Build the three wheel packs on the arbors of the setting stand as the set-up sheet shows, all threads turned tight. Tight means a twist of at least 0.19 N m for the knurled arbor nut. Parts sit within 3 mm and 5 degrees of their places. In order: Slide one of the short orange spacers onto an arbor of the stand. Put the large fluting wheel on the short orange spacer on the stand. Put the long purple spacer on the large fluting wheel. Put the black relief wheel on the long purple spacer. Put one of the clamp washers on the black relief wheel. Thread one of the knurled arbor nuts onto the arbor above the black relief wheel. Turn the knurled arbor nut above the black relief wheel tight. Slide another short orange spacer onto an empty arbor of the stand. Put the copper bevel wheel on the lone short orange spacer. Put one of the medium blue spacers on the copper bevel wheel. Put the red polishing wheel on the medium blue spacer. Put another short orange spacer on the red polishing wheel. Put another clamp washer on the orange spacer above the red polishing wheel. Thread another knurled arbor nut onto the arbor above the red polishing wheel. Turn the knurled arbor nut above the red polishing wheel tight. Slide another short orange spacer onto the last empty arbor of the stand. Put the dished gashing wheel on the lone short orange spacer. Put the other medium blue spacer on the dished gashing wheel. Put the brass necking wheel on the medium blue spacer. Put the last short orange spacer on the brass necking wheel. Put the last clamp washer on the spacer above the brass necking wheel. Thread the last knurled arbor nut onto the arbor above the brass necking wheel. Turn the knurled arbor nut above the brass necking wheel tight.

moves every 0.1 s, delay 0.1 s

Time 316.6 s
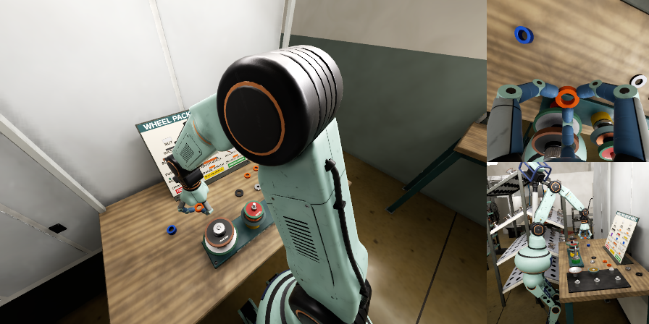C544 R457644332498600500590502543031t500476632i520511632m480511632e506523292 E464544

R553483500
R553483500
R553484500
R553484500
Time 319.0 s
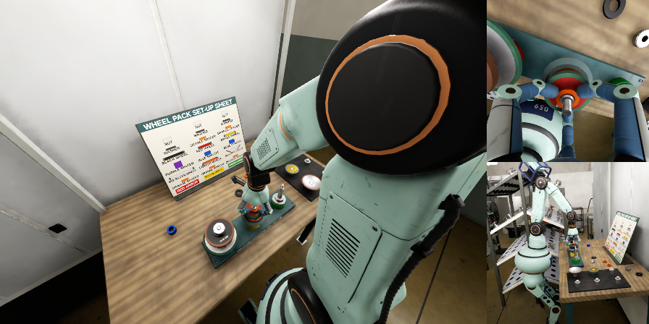C544 R507644331499600500590501543030t500476631i520511632m480511632e527514280 E464544

R500498501t500501500i499499500m502500500
R500497501t500499500i501500500m499500500
R500496500t500497500i503502500m497501500
R500487500t500495500i504503500m496502500
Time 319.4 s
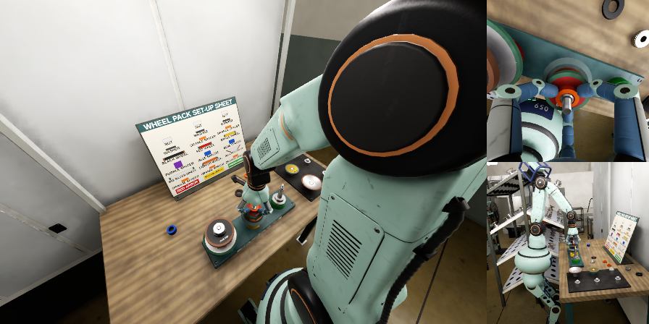C544 R507643331499600500590501543033t500475632i521511632m479512632e527514279 E464544

R500477501t500491504i512507507m488507507
R498469506t500490507i510506507m490506507
R494469515
R489487528t500496504
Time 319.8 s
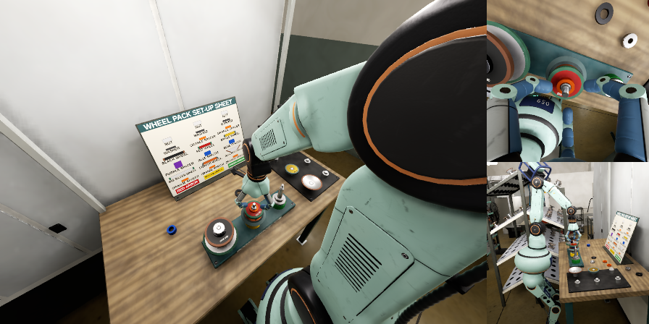C544 R506633333499600500590501543056t500465637i531518638m468518638e530513273 E464544

R485509538t500498502
R485524540
R485528539501500500500t500500499
R486531537t500500499
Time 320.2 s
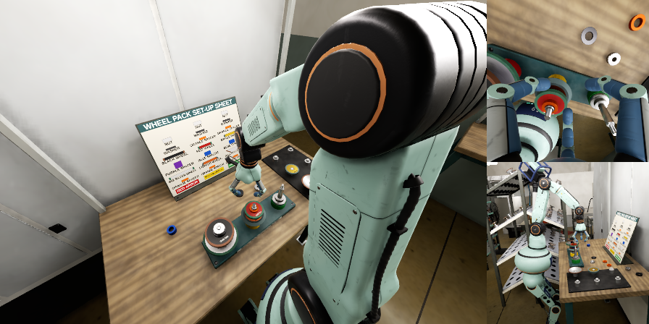C544 R500637348500600499590501543059t500462640i532519639m467519639e525516285 E464544

R486532536
R487535534t500500501
R489538529
R492541522
